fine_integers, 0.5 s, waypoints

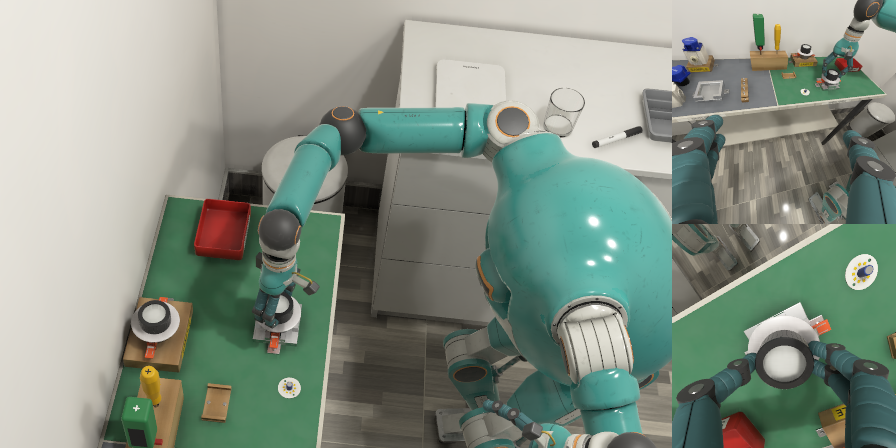R 561 -23 850, 0 1 -100, 60 80 1, 52, tips 0 -35 145, 12 34 146, -12 34 147. L 295 384 1034, 71 -40 -58, -46 -89 5, 126, tips 0 75 145, 12 -74 147, -12 -74 147. Base. Camera 673 905 2305, -14 -60 -79, -99 14 6
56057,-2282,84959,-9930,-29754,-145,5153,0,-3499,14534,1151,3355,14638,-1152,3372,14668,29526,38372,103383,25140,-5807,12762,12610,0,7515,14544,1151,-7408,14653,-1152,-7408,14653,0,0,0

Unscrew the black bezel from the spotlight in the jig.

56255,-2311,84959,8469,-30260,-163,3584,0,-2503,14340,1151,2539,14511,-1152,2509,14541,29520,38333,103467,25168,-5814,12737,12610,0,7516,14543,1151,-7410,14652,-1152,-7410,14652,-50,-40,-3
